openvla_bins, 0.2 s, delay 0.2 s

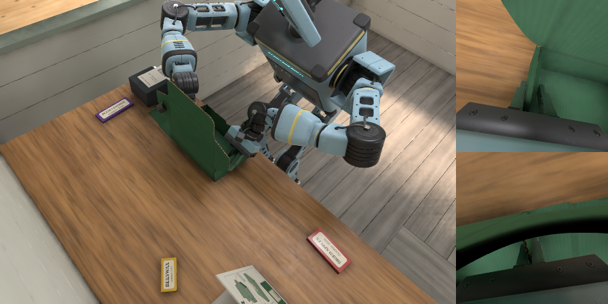R -163 -85 1195, -14 64 76, -68 -62 40, 2. L -1 40 1089, -51 77 38, -67 -64 38, 24. Base. Camera 939, 7 -59 -81

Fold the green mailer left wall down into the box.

128 128 128 128 128 128 0 128 128 128 130 127 128 32 128 128 128
